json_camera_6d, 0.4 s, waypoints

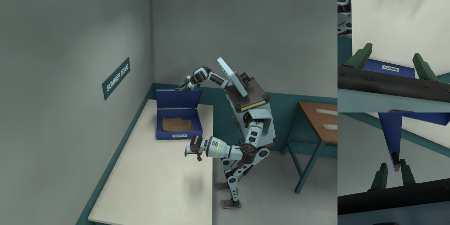R 102 -211 1882, -75 40 52, 14 87 -47, 28. L 170 300 1547, -2 54 84, -100 5 -5, 90. Base. Camera 1292, 1 -84 -55
{"right": {"position": [0.102, -0.211, 1.882], "rotation": [0.647, 0.284, 0.708, 0.138, 0.870, -0.474], "gripper": 0.028}, "left": {"position": [0.170, 0.300, 1.547], "rotation": [0.072, 0.843, -0.533, -0.997, 0.052, -0.053], "gripper": 0.090}, "base": [0.000, 0.000, 0.000]}

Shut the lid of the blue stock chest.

{"right": {"position": [0.103, -0.171, 1.866], "rotation": [0.633, 0.206, 0.746, 0.166, 0.905, -0.391], "gripper": 0.031}, "left": {"position": [0.170, 0.300, 1.547], "rotation": [0.072, 0.843, -0.533, -0.997, 0.052, -0.053], "gripper": 0.090}, "base": [0.000, 0.000, 0.000]}
